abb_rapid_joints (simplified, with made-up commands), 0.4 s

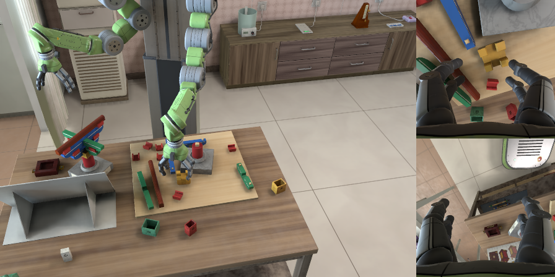R joints 48 -41 88 71 106 164 -32, 300 -437 1016, 0 0 -100, 0 100 0, 126, tips 18 -74 147, 18 74 147, -18 74 147, -18 -74 147. L joints -2 26 12 57 140 119 47, 598 177 859, 0 0 -100, 9 100 0, 82, tips 18 49 146, 18 -49 147, -18 -49 147, -18 49 146. Torso joints 786. Base. Camera 1654 458 1937, -76 -11 -64, -15 99 0
T_ROB_R: MoveAbsJ [47.7,-40.9,87.5,71.4,105.8,163.9,-31.9], v10, fine, tool0;
T_ROB_R: g_MoveTo 126.1;
T_ROB_R: Set_thumb [18.4,-73.8,146.7];
T_ROB_R: Set_index [18.4,73.7,146.7];
T_ROB_R: Set_middle [-18.4,73.7,146.7];
T_ROB_R: Set_ring [-18.4,-73.7,146.7];
T_ROB_L: MoveAbsJ [-2.2,26.5,12.4,57.5,139.9,118.5,47.1], v10, fine, tool0;
T_ROB_L: g_MoveTo 82.0;
T_ROB_L: Set_thumb [18.4,48.8,146.4];
T_ROB_L: Set_index [18.4,-49.2,146.5];
T_ROB_L: Set_middle [-18.4,-49.2,146.5];
T_ROB_L: Set_ring [-18.4,49.2,146.5];
Set_torso [786.4];
Set_base [0.0,0.0,0.0];

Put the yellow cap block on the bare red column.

T_ROB_R: Set_index [18.4,73.6,146.7];
T_ROB_R: Set_middle [-18.4,73.6,146.7];
T_ROB_L: MoveAbsJ [-1.9,26.2,11.6,58.9,139.4,119.3,63.0], v20, fine, tool0;
T_ROB_L: g_MoveTo 81.9;
T_ROB_L: Set_thumb [18.4,49.0,146.3];
T_ROB_L: Set_index [18.4,-49.5,146.1];
T_ROB_L: Set_middle [-18.4,-49.5,146.1];
T_ROB_L: Set_ring [-18.4,49.5,146.1];
Set_base [0.0,-0.1,0.0];
